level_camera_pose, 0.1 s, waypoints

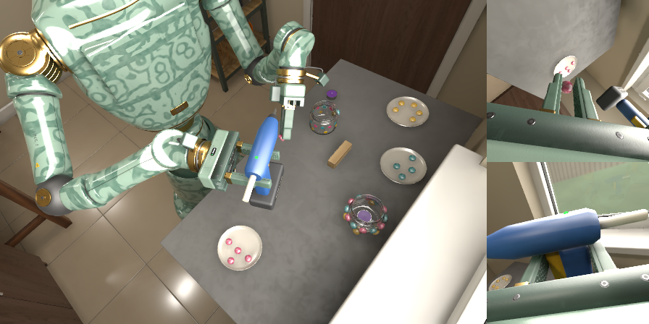R -31 499 288, 95 0 -30, -30 -1 -95, 51. L 5 621 455, -17 73 -66, 18 -64 -75, 18. Base. Camera 1625, -13 84 52, 99 16 0
R492625322595500470470499405051 L501655364483573434518436425018 B500500500

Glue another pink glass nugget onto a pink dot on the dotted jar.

R500631330596500474474499404049 L507651371480573434543446427015
